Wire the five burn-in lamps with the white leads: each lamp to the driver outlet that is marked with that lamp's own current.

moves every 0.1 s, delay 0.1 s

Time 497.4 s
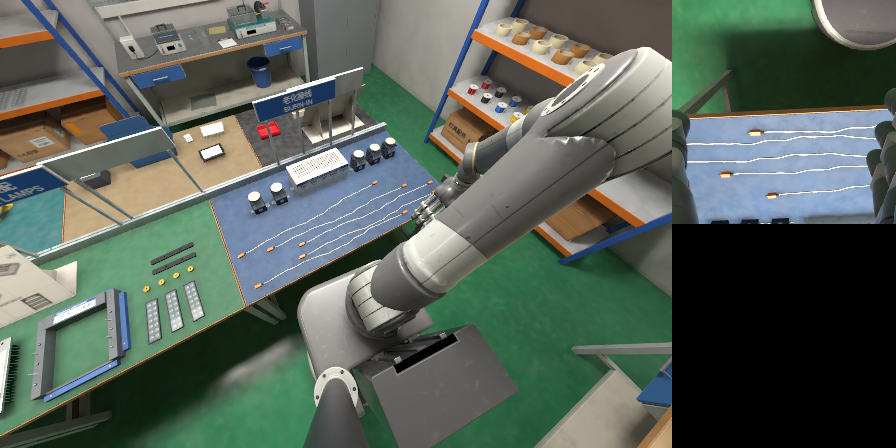C560 R600680369500600500408500460152t500408676i530590678m500590678r470590678e575538307

hold
Ri500503499r500503499
Ri500513494r500513494
Ri500520490r500520490
Ri500528482r500528482
Ri500522485r500522485
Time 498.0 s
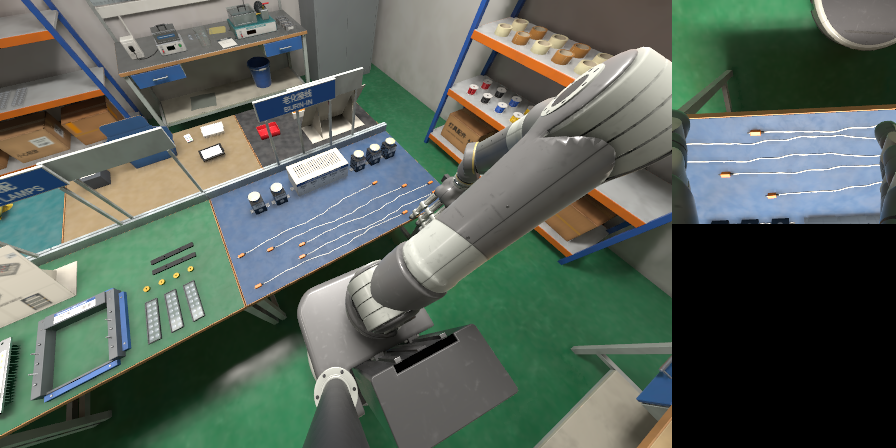C560 R600680369500600500408500460152t500408676i530605671m500590678r470605671e575538307

Ri500515489r500515489
Ri500507494r500507494
hold
Rt500501500m500499500
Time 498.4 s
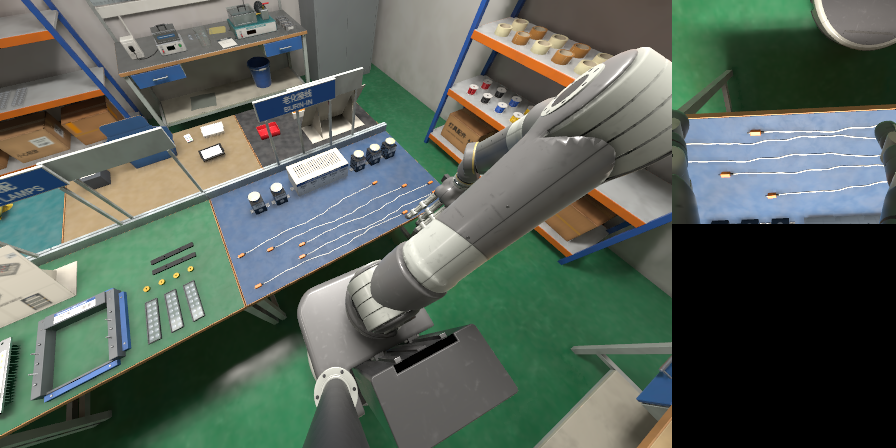C560 R600680369500600500408500460152t500407676i530623659m500590678r470623659e575538307

R500499500t500509500m500491500
R500497500t500512500m500488500
R500496500t500511500m500489500
Rt500509499m500490499
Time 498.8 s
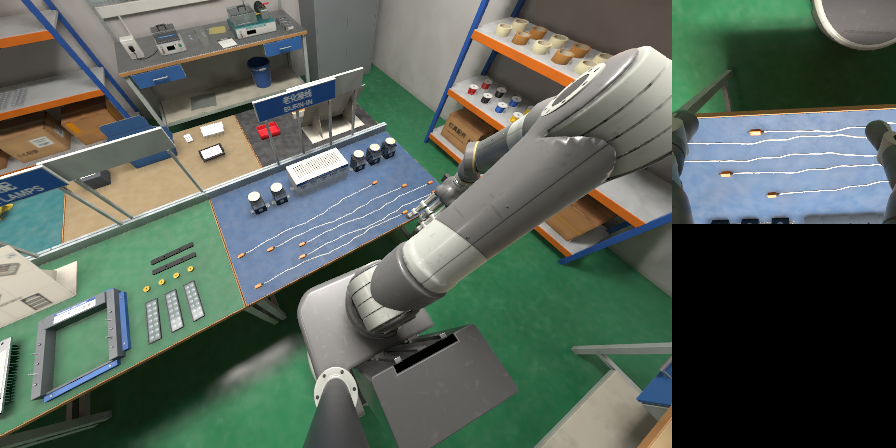C560 R600679369500600500408500460140t500417677i530620661m500580679r470620661e574538306

Rt500508499m500489499
Rt500507500m500489500
Rt500506500m500488500
Rt500507500m500488500
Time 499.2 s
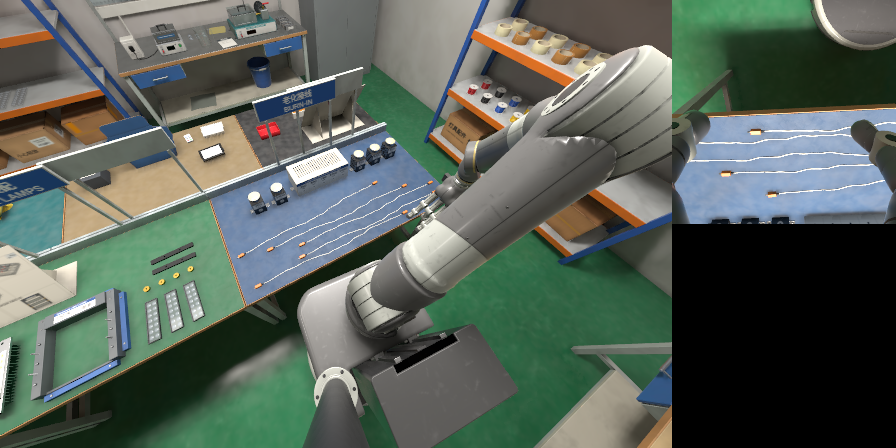C560 R600679369500600500408500460118t500426676i530620661m500567678r470620661e574538306

Rt500508500m500488500
Rt500508500m500488500
R500503500t500509500m500488499e500503500
R500509500t500509500m500488494e500509500
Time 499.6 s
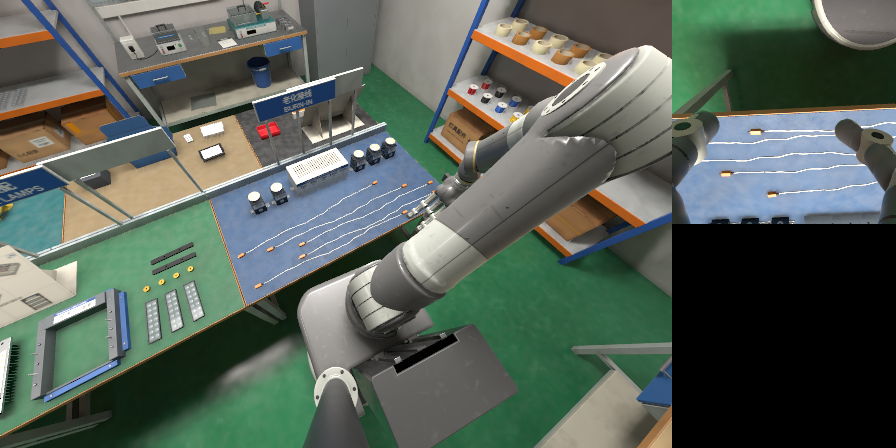C560 R600679369500600500408500460096t500433676i530620661m500553678r470620661e574538306

R500515500t500509499m500488488e500515500
R500520500t500510500m500487484e500519500
R500525500t500510500m500489488e502522502
R499525500t500510499m500489493e502522502
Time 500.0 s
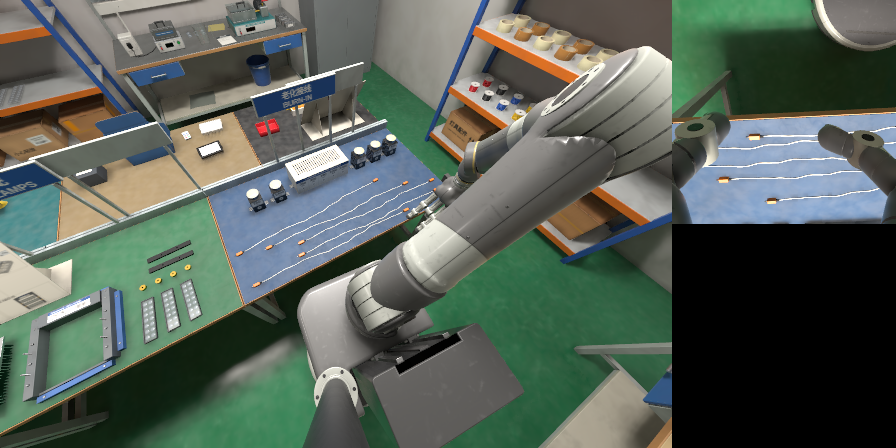C560 R600680369500600500408500460069t500443676i530620661m500535664r470620661e574537306

R499521500t500511493m500497498e500520500
R500519500t500512487m500495499e499520499
R500521499t500512484e500521500
R500520500t500512487e500520500
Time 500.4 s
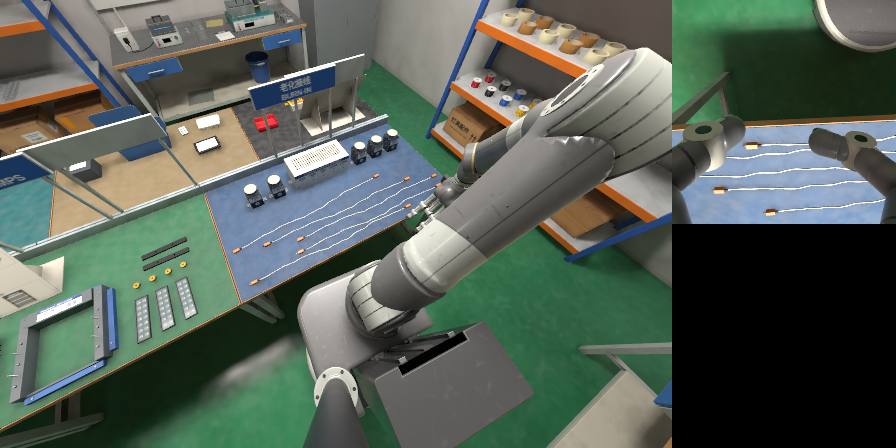C560 R600680369500600500408500460047t500458668i530620661m500529660r470620661e575537307

R500519500t500509493e500519500
R500519500t500507497e500519500
R500519500t500497504i500504496m500496498r500504496e500519499
R500519500t500501503i500501499m500487495r500501499e499519499
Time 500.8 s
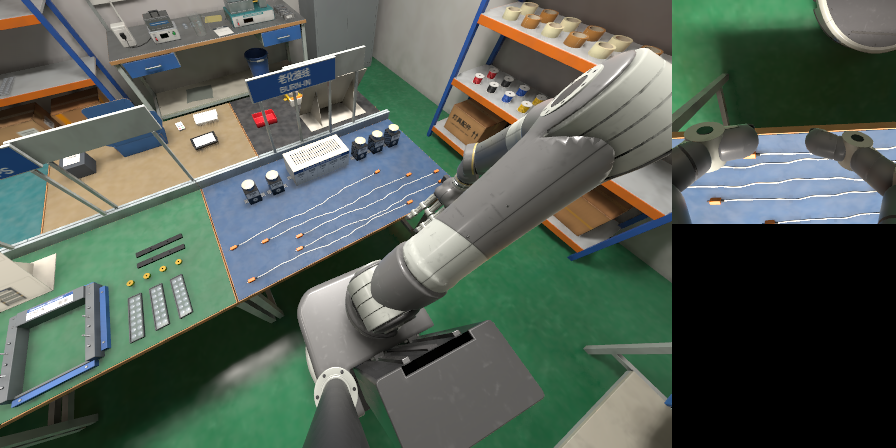C560 R600681369500600500408500460034t500469657i530620661m500527660r470620661e575537307

R500519500t500503500i500505496m500501500r500505496e499520499
R499520500m500504502e500520499
R500517500i500505496r500505496e499519499
R500512500i500504496r500504496e497515497
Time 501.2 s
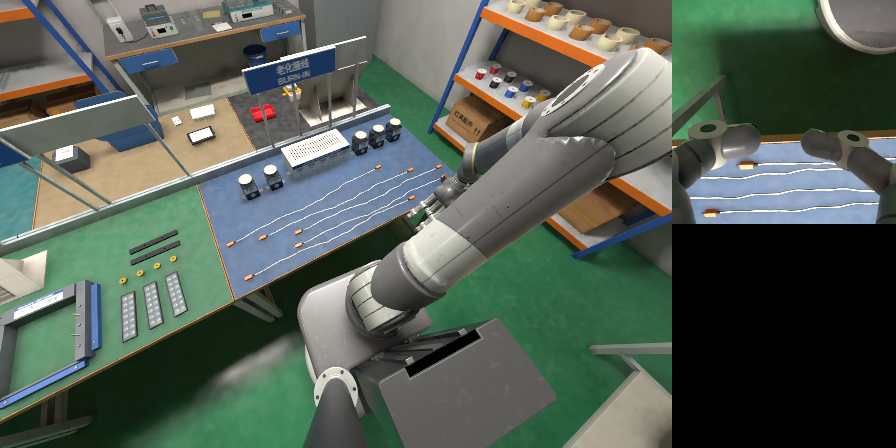C560 R600680369500600500408500460031t500470658i530622660m500525659r470622660e575537307

R500505500i500502498r500502498
hold
Ri500501499r500501499
hold
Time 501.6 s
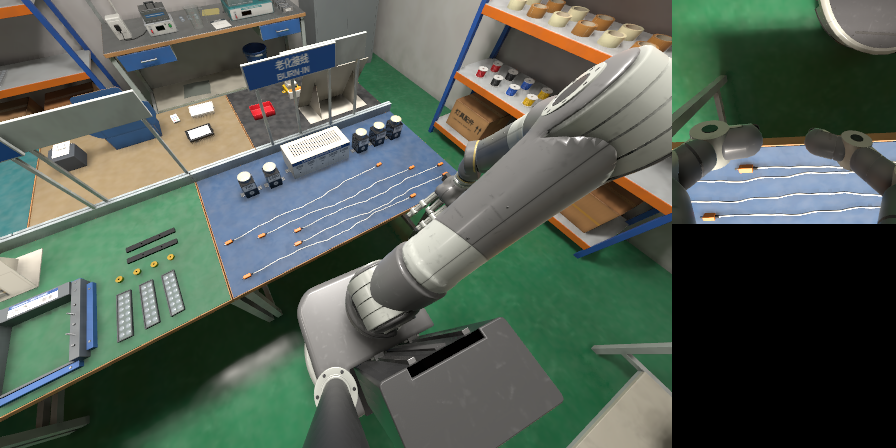C560 R600679369500600500408500460032t500471658i530624657m500526660r470624657e574538306

hold
hold
B500500496
B500500489
B500500480
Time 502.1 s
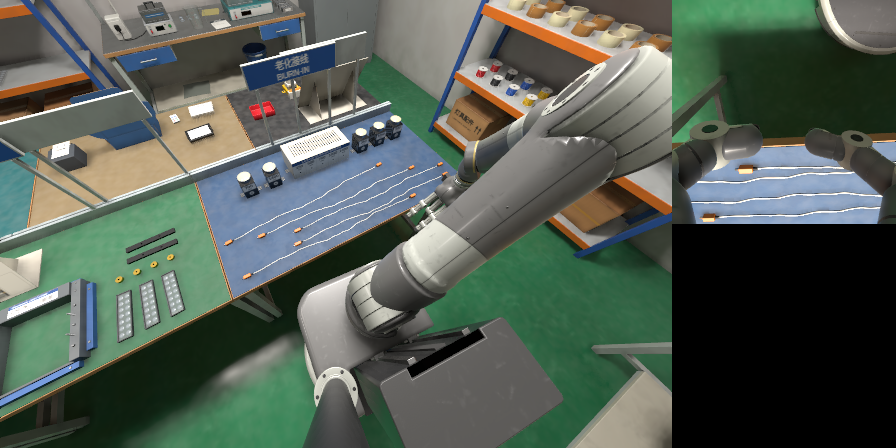C560 R600679369500600500408500460032t500471658i530625657m500526660r470625657e574538306

B500500471
R501500499 B500500462
B500500453
B500500446
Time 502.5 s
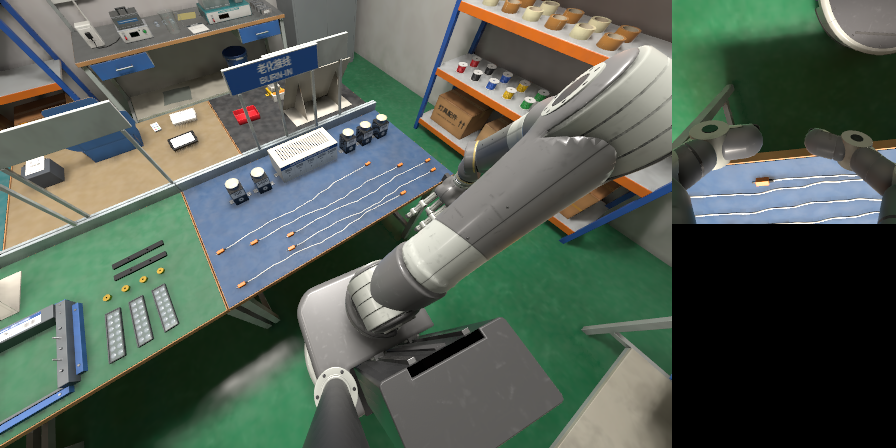C560 R600679369500600500408500460032t500471658i530625657m500526660r470625657e574538306

B500500440
B500500435
B500500430
B500500426
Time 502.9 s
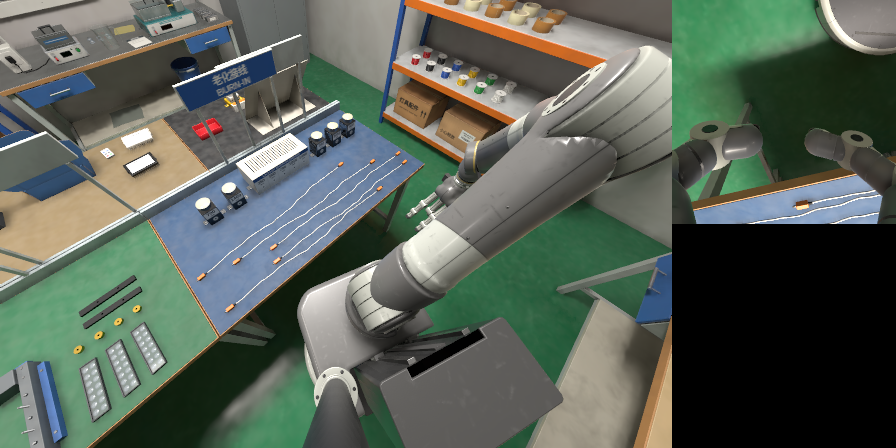C560 R600679369500600500408500460032t500471658i530625657m500526660r470625657e574538306

R501500499 B500500423
B500500421
B500500420
B500500420
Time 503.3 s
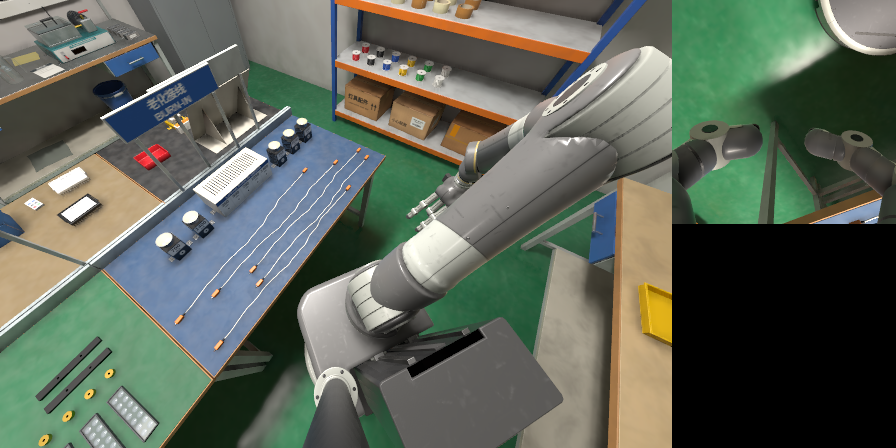C560 R600679368500600500408500460032t500471658i530625657m500526660r470625657e574538306

B500500422
B500500425
B500500428
B500500432
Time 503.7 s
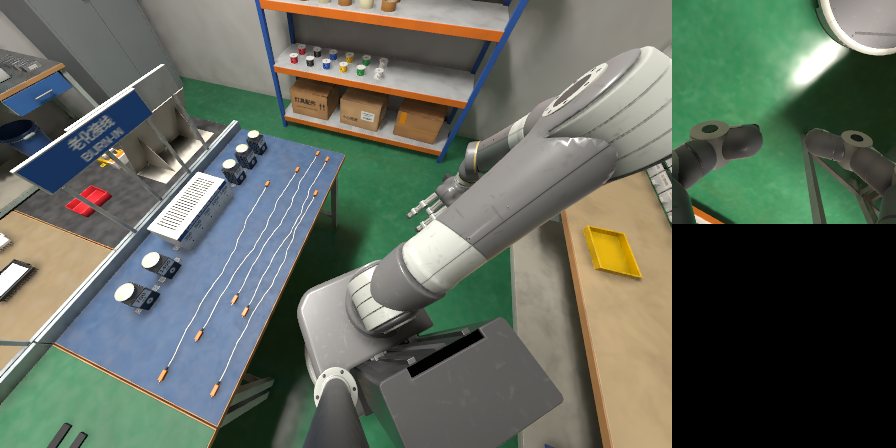C560 R600679368500600500408500460032t500471658i530625657m500526660r470625657e574538306

R499500500 B500500438
B500500445
B500500452
B500500459
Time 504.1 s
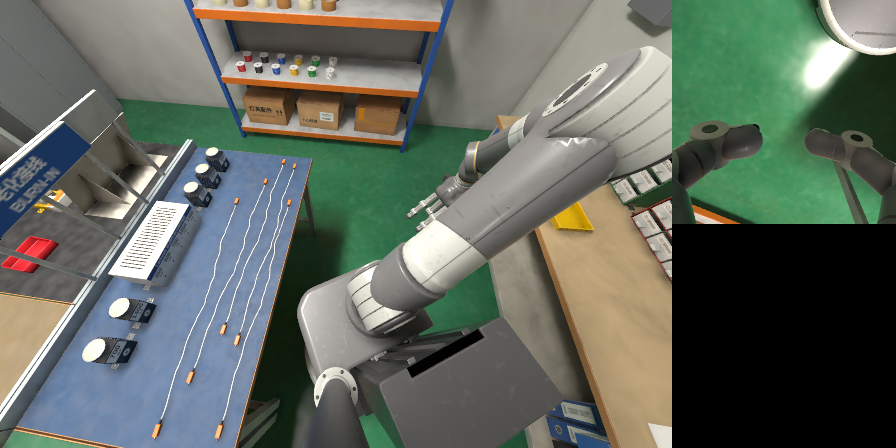C560 R600679368500600500408500460032t500471658i530625657m500526660r470625657e574538306

R500500501 B500500467
B500500476
R499500500 B500500486
R498500500 B501500494
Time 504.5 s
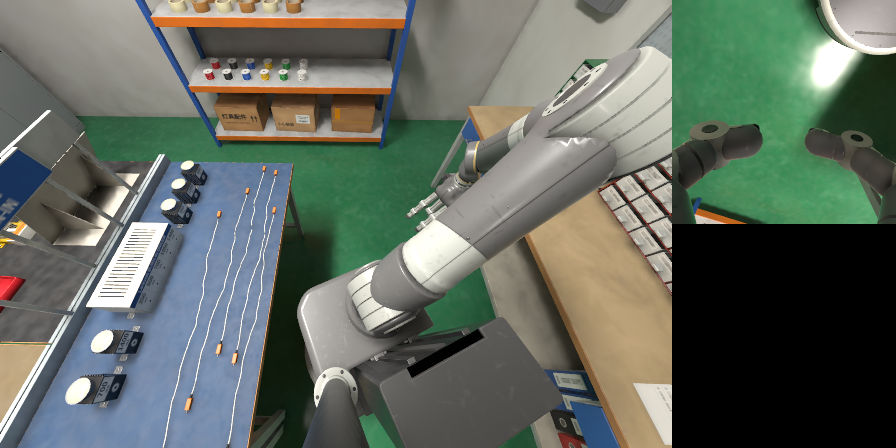C560 R600679369500600500408500460032t500471658i530625657m500526660r470625657e574538306

B506500499
B516500501
B528500501
B538500500
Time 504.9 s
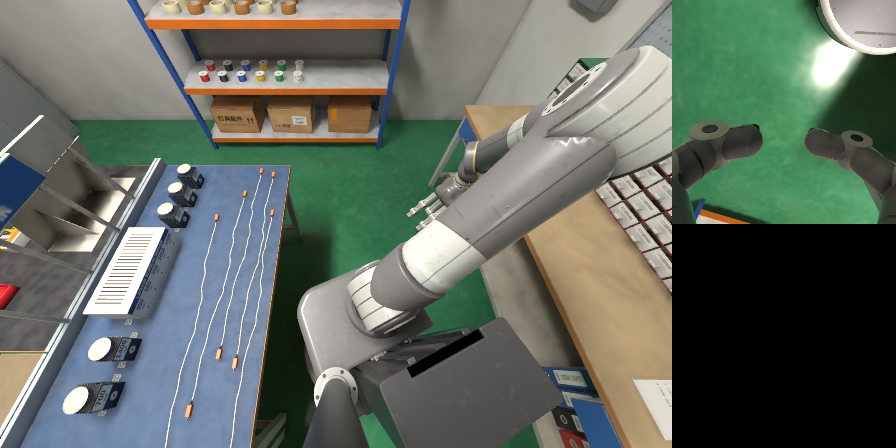C560 R599679369500600500408500460032t500471658i530625657m500526660r470625657e574538307

B547500500
B555500500
B560500500
B563500500
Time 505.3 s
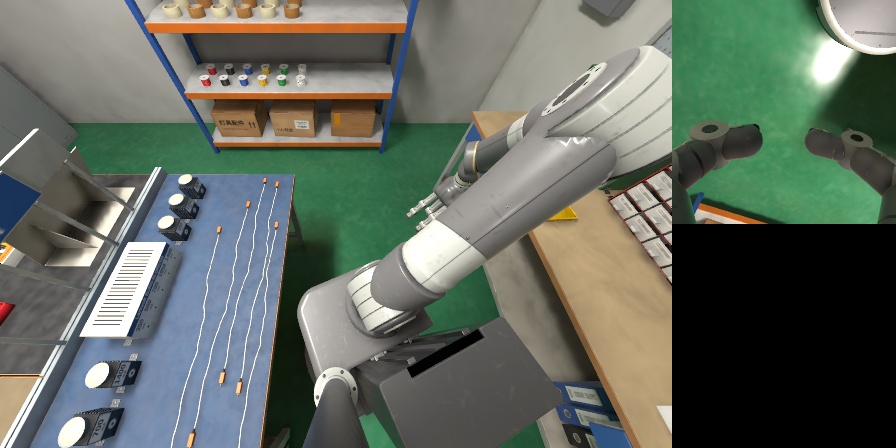C560 R600679369500600500408500460032t500471658i530625657m500526660r470625657e574538307

B564500499
B563500499
B560500500
B555500500
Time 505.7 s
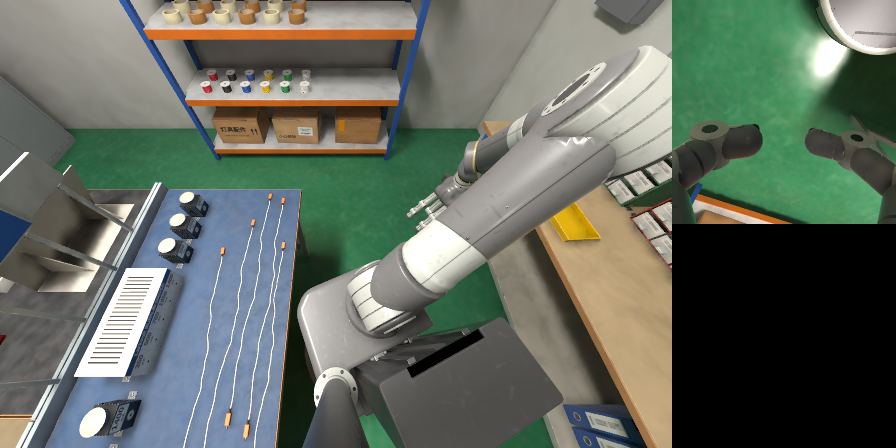C560 R600679369500600500408500460032t500471658i530625657m500526660r470625657e574538306

B547500500
B538500500
B528500500
B517500500
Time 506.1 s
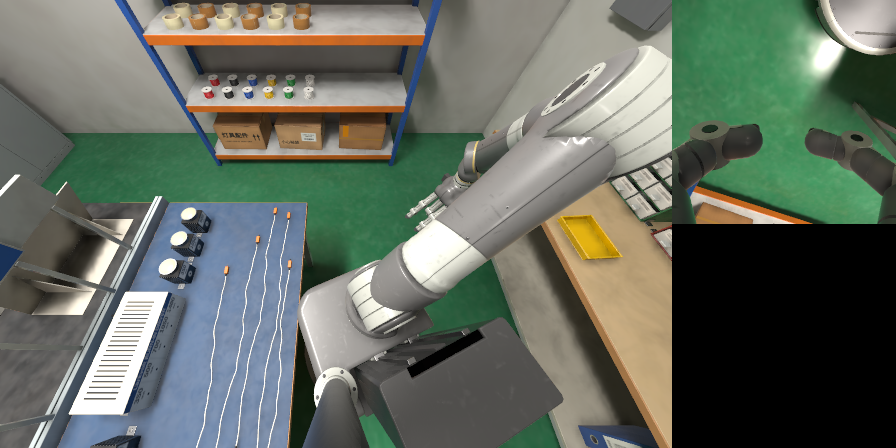C560 R600679369500600500408500460032t500471658i530625657m500526660r470625657e574538306

hold
B500500506
B499500516
B499500527
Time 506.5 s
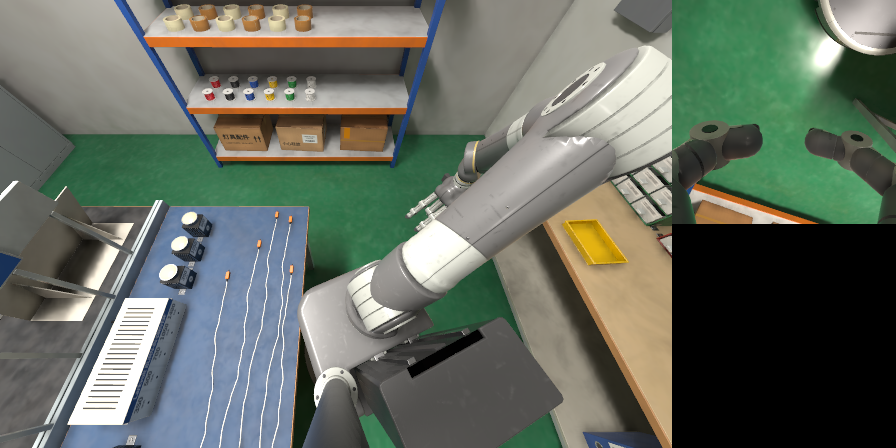C560 R600679369500600500408500460032t500471658i530625657m500526660r470625657e574538306

B500500537
R499500500 B500500545
R499500501 B500500553
B500500561
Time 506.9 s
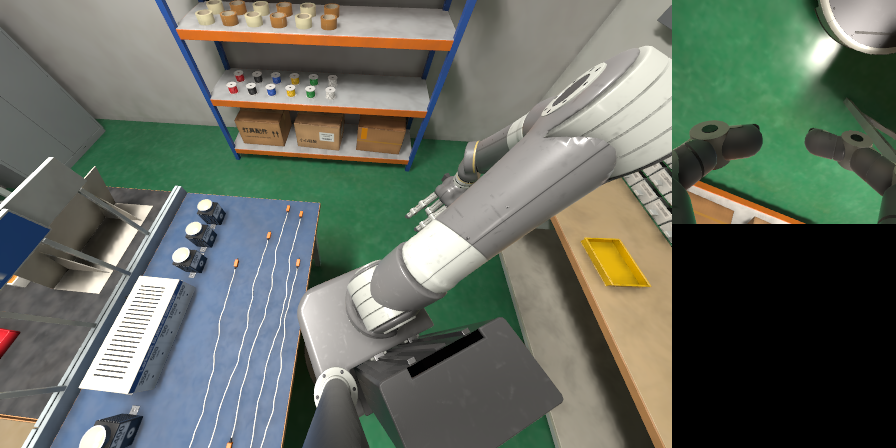C560 R600679369500600500408500460032t500471658i530625657m500526660r470625657e574538306

B500500566
B500500571
B500500575
B500500578
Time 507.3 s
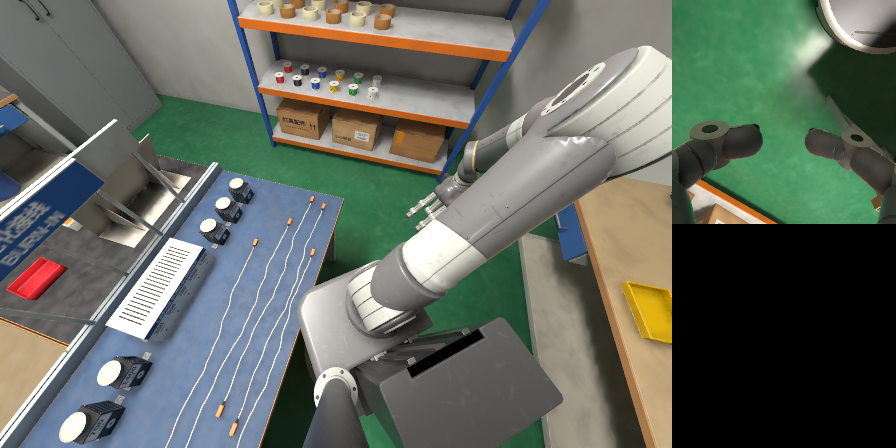C560 R599679369500600500408500460032t500471658i530625657m500526660r470625657e574538306

B500500579
B500500579
B500500577
B500500574
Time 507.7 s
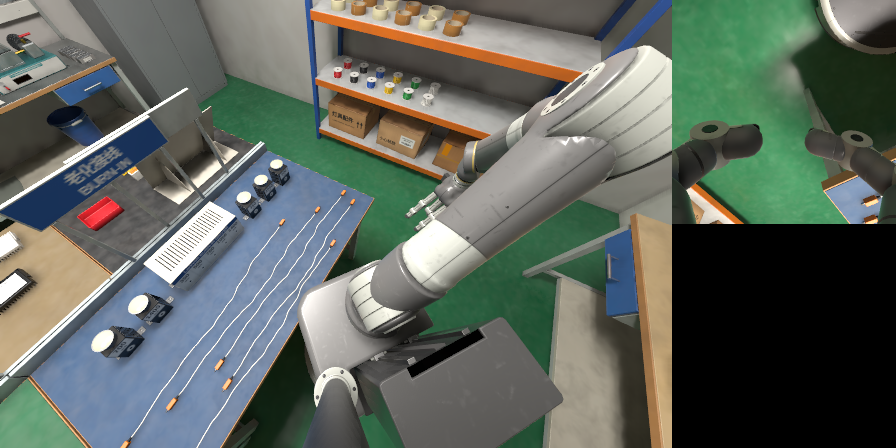C560 R599679369500600500408500460032t500471658i530625657m500526660r470625657e574538306

B500500570
B500500565
B500500558
B500500551
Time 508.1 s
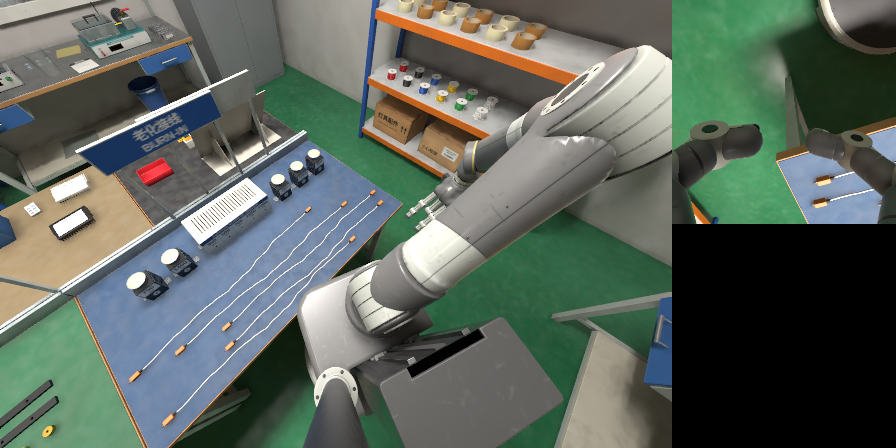C560 R599679369500600500408500460032t500471658i530625657m500526660r470625657e574538306

B500500543
B500500534
B500500524
R501500499 B500500514
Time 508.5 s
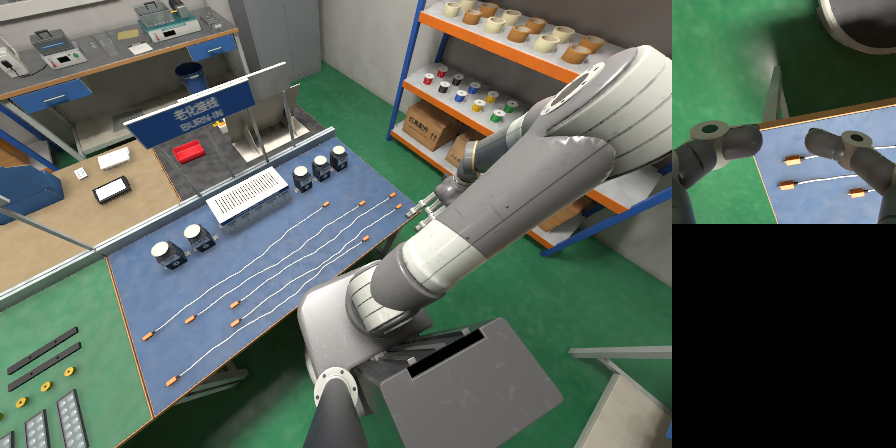C560 R599679369500600500408500460032t500471658i530625657m500526660r470625657e574538306

hold
hold
R486501505500501500500 B500500500
R470502511501502500500
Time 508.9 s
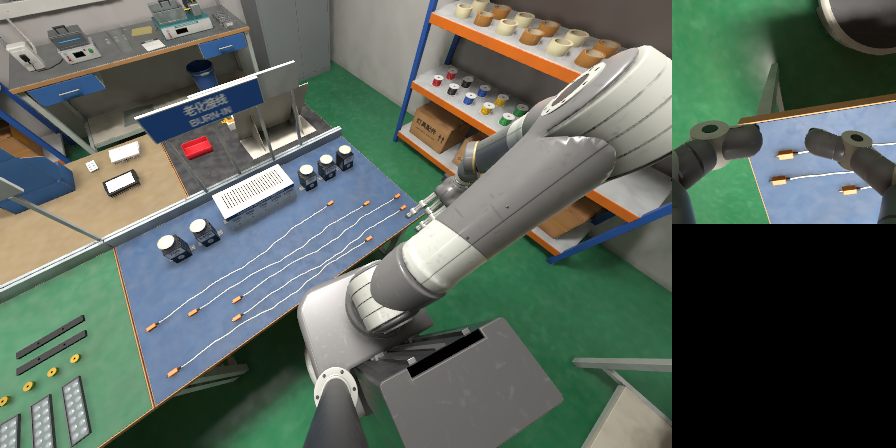C560 R600679369500600500408500460032t500471658i530625657m500526660r470625657e574538306

R458504516501505501500
R452506517502508502500
R452509518503509501500
R451510518503509501500
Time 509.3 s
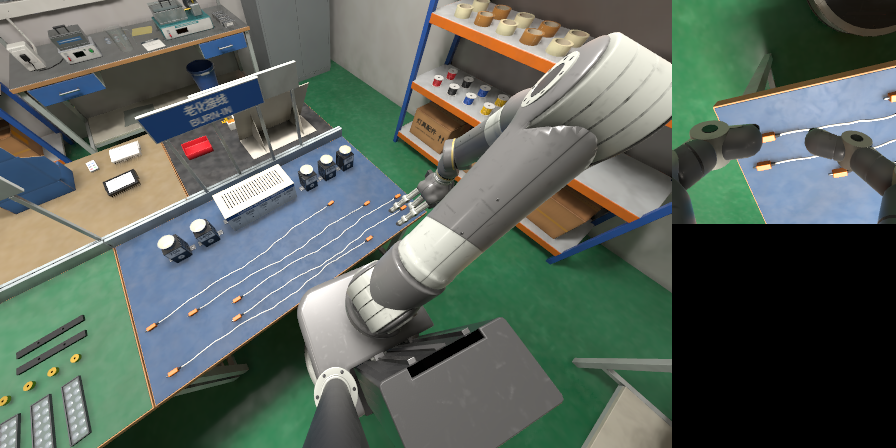C560 R583681375499600502405500467032t500471658i530625657m500526660r470625657e569537311

R450510518503509502500
R451510517503509502500
R451511517503509502500
R450512518503509501500
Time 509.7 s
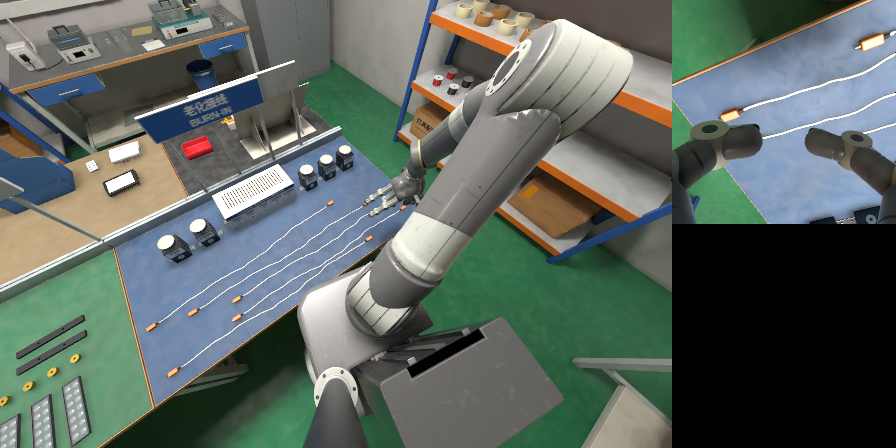C560 R561685383498600506402499482032t500471658i530625657m500526660r470625657e561537320

R451512518503509501500
R452512518503509501500
R452513517503509501500
R451514517503508501500
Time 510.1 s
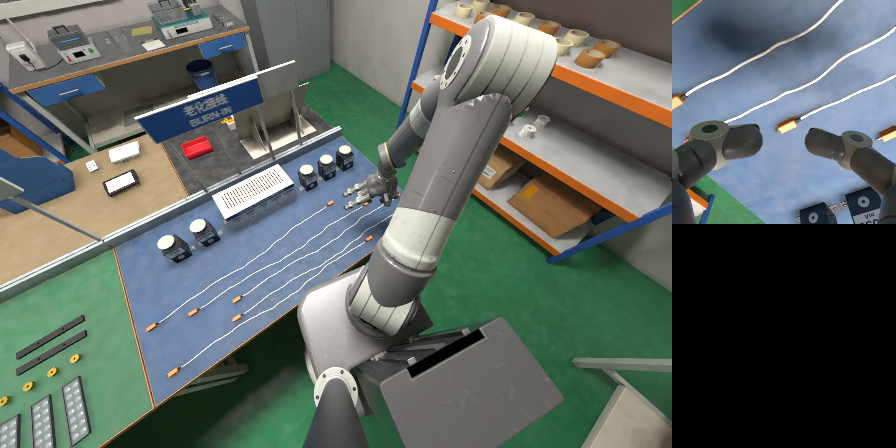C560 R539691391498599511400498496032t500471658i530625657m500526660r470625657e549539331

R452515518503508501500
R452515517503509500500
R452516517504509500500
R452518517504509500500
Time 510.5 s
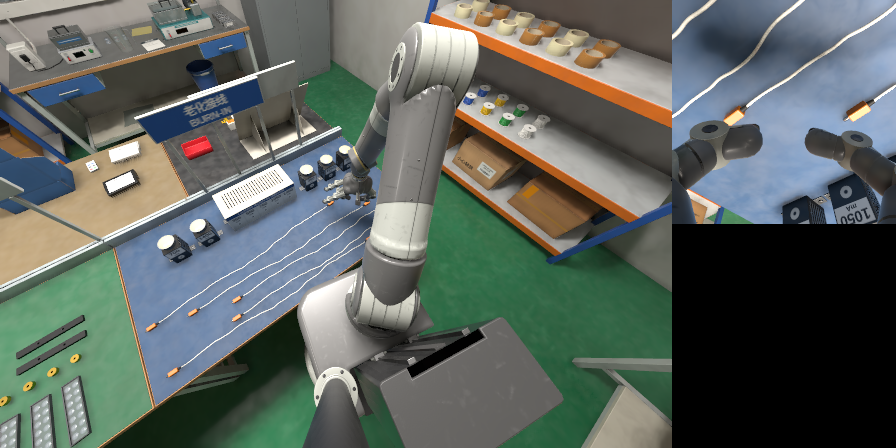C560 R518698399498599515401497510032t500471658i530625657m500526660r470625657e532544341

R454520517503509500500
R457521516503508500500
R467522512503506500500
R478520508502503500500
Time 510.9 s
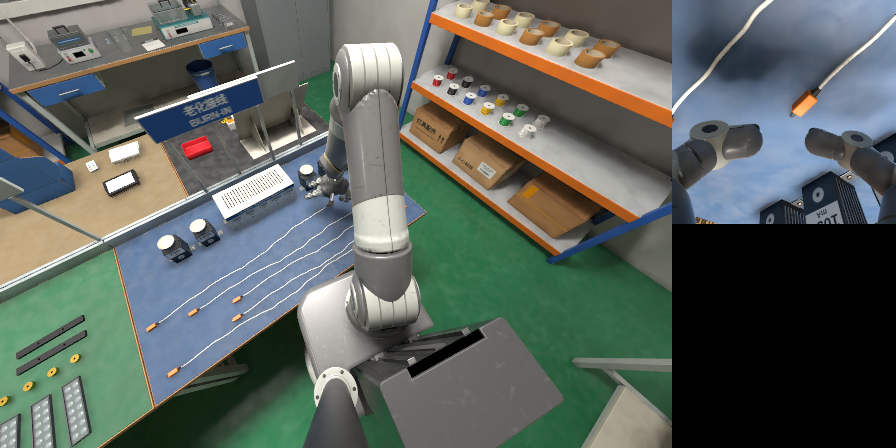C560 R497707406501598519403496524032t500471658i530625657m500526660r470625657e511552349

R490512504501501500500
hold
hold
hold
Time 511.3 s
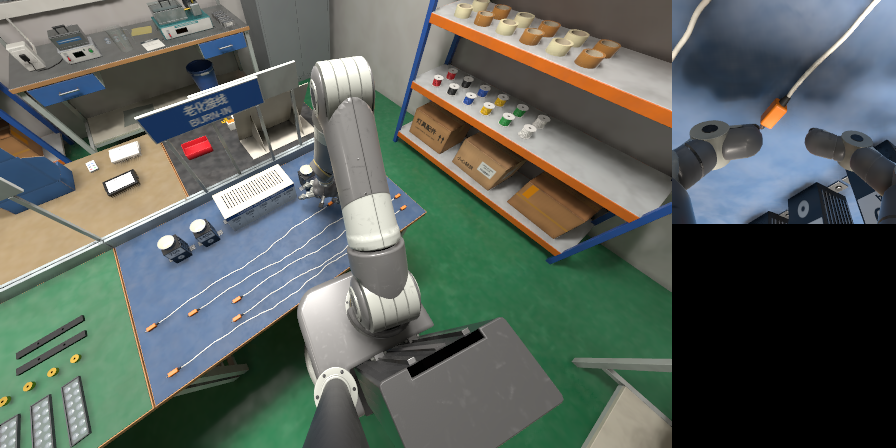C560 R491712409502598520404496527032t500471658i530625657m500526660r470625657e503557351

R500508500
R500516499
R500518499
R500517500
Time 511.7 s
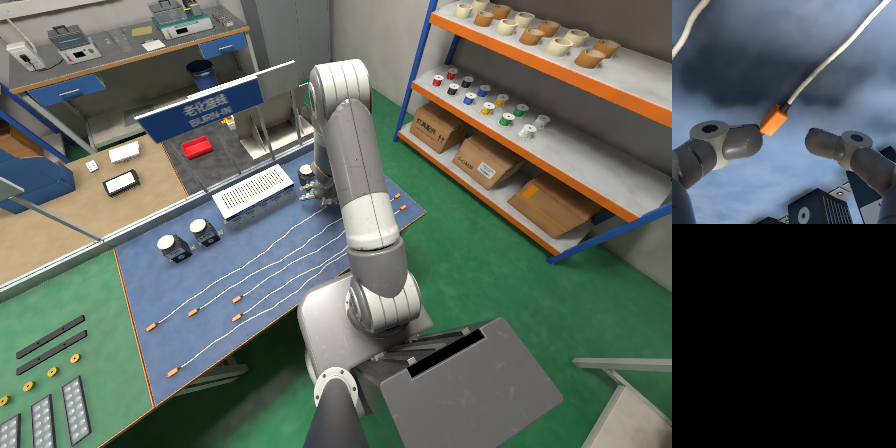C560 R491716408501598520404496527032t500471658i530625657m500526660r470625657e502559353

R500515500
R500512500
R500506500
hold
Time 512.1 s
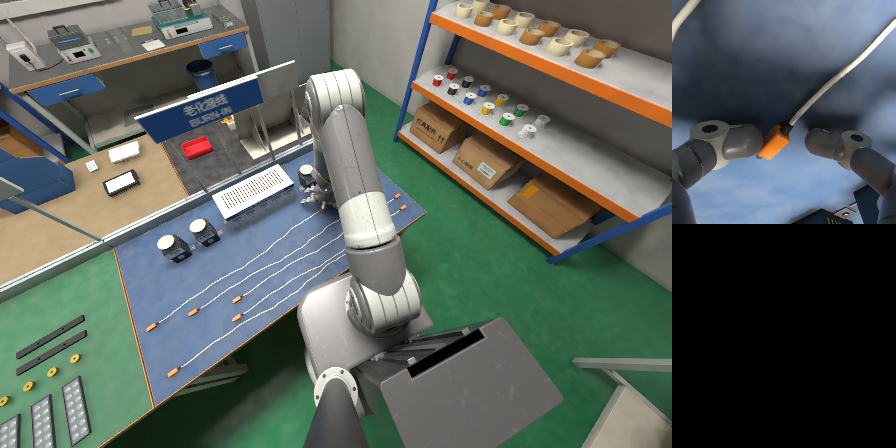C560 R491722408501598520404496527032t500471658i530625657m500526660r470625657e500564356

hold
R500500500500501500500t500504500m500496500
Rt500505500m500495500
Rm500495500
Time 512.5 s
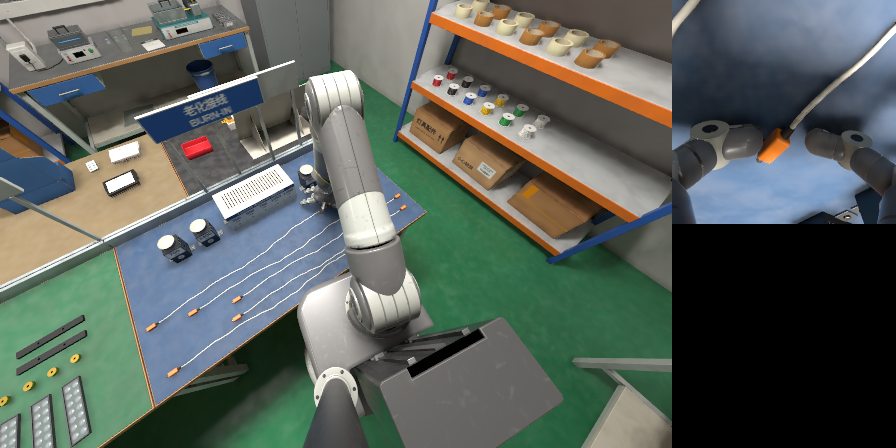C560 R491723408501598520404496527031t500472658i530625657m500526660r470625657e499565356

Rt500503500m500495500
Rt500503500m500495500
Rm500495500
Rt500503500m500495500
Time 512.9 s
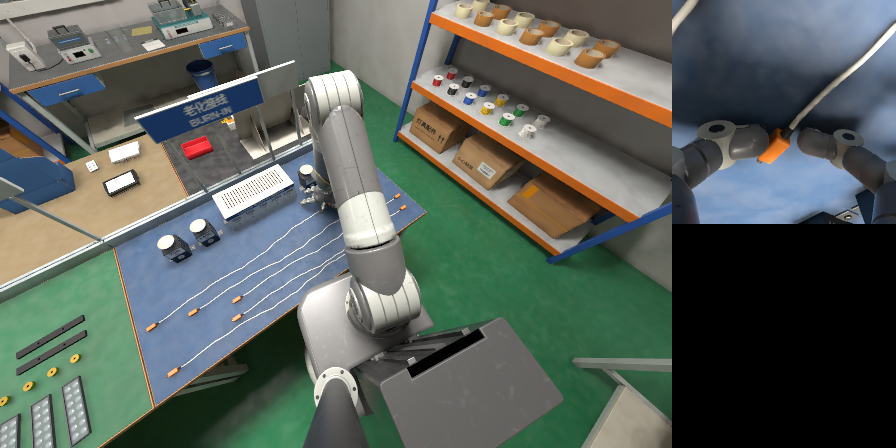C560 R491723408502598520404496527020t500476658i530625657m500520660r470625657e499565356

Rt500504500m500495500
Rt500504500m500495500
Rt500499500m500499500
Rt500500499i500497503m500498498r500497503
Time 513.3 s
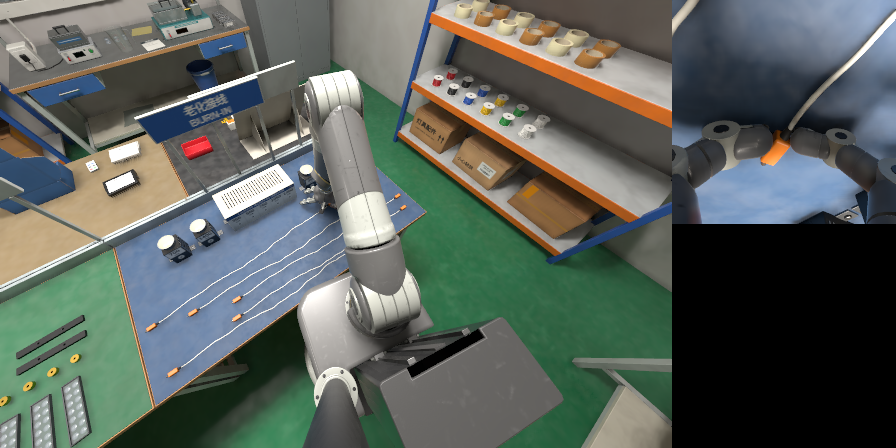C560 R491723408502598520404496527012t500479658i530625657m500515660r470625657e499565356

Ri500493506m500498498r500493506
Rt500503499m500496499
Ri500493506r500493506
Ri500493505m500498499r500494505
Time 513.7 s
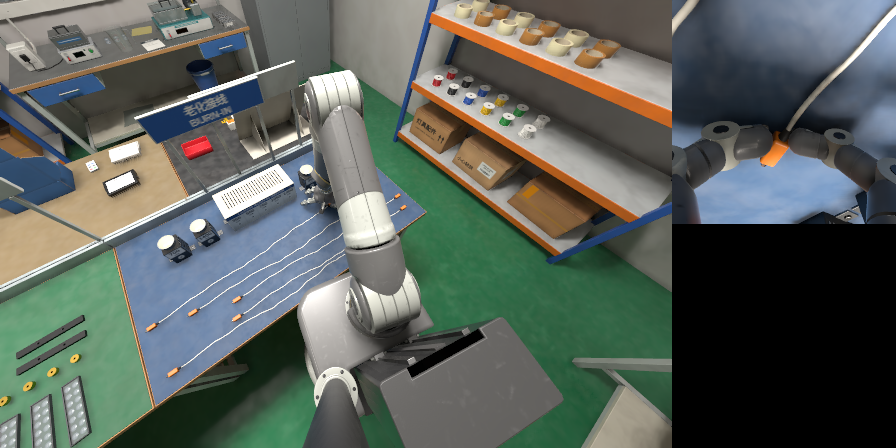C560 R491723408502598520404496527011t500479658i530620661m500513659r470619661e499565356

Ri500494504m500498499
Ri500497502m500497499r500499500
R501499500500499500500t500504499i500495504m500495498r500502498
R500489501501497500500t500508496i500493505m500488494r500501499
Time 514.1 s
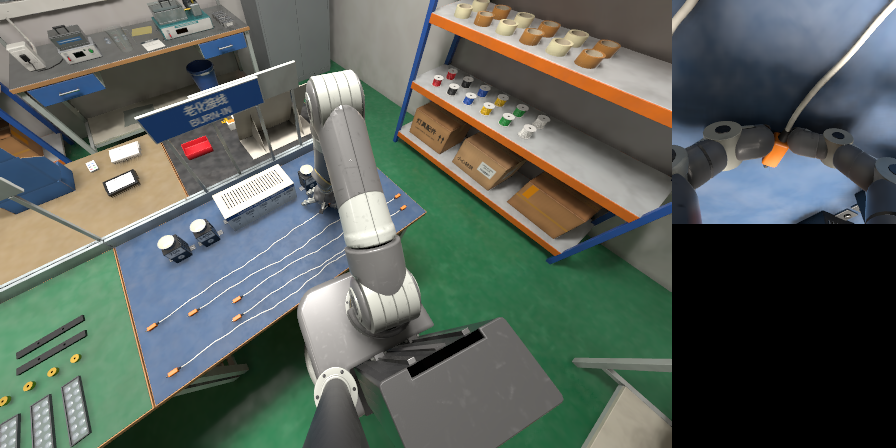C560 R491723408501598520404495527009t500480658i530617663m500513660r470614666e500565356

R498480502501495500500t500513493i500492505m500481488r500494504
R496481503501490501500t500514492i500493504m500478486r500492505
R496488504501484502500t500515492i500492505m500477486r500492505
R496493506500482503500i500492505r500492505
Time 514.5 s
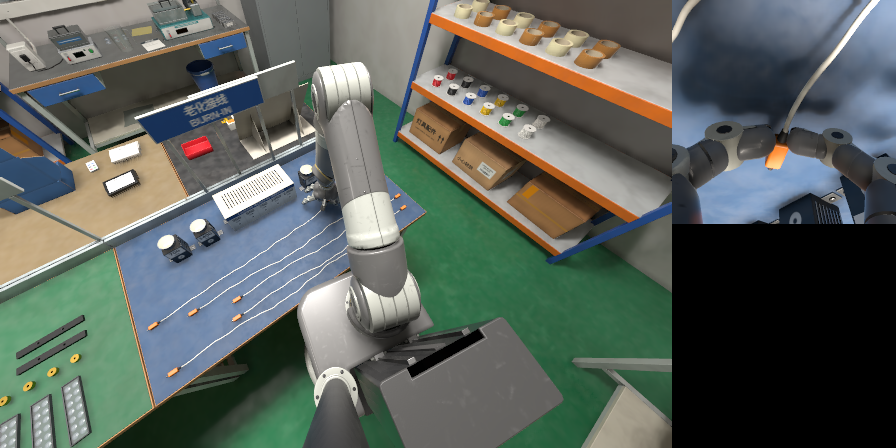C560 R491716409498598522402494518008t500481658i530609669m500512660r470611668e505560354

R495494507500482504500t500515491i500492505m500477485r500492505
R494496507500482504500i500493503r500492505
R494497507500482504500
R493498509500482505500i500496502r500496502
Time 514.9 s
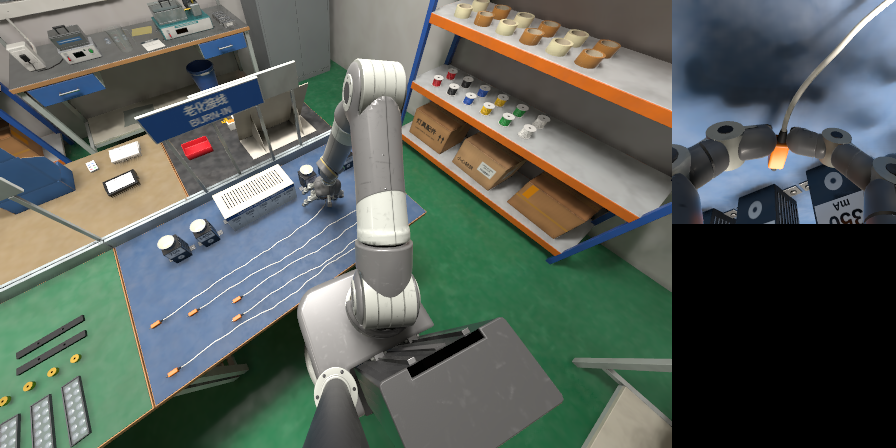C560 R488714412488597520401490490007t500482658i530600674m500512661r470602673e520560357

R493500508500482505500
R494501509500482504500
R493502508499482504500
R493503508499482504500i500498500r500499500
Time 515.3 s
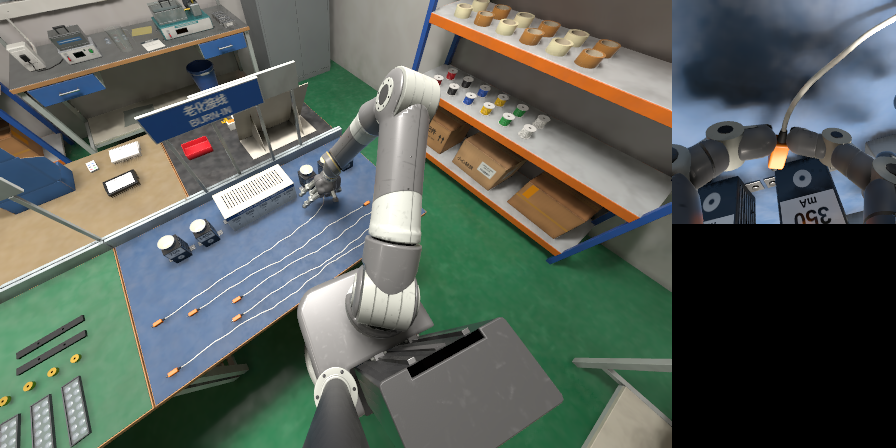C560 R484713415478596515408484463007t500482658i530596676m500512660r470597676e537567360

R495503508499482504500
R495504508499482504500r500498500
R494505507499482504500
R494506507498483503500
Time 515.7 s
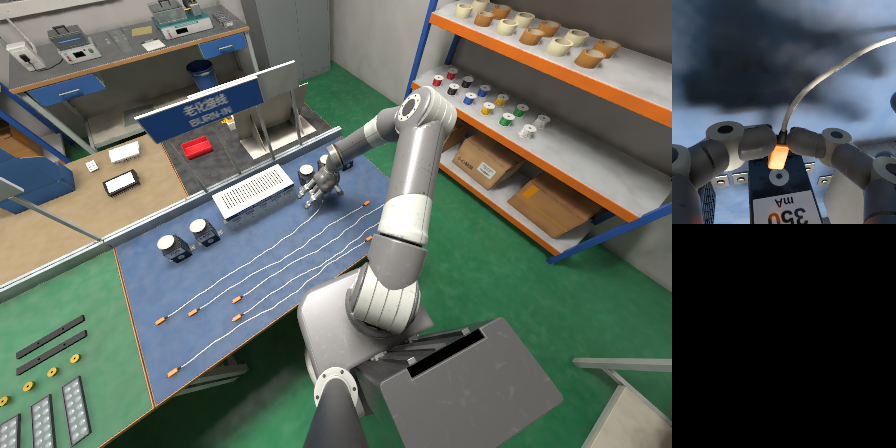C560 R482715419469595506423479439007t500482658i530594676m500512660r470596676e550579364

R494507507498486503500
R496505505499491502500
hold
Rt500513492m500479486r500499501
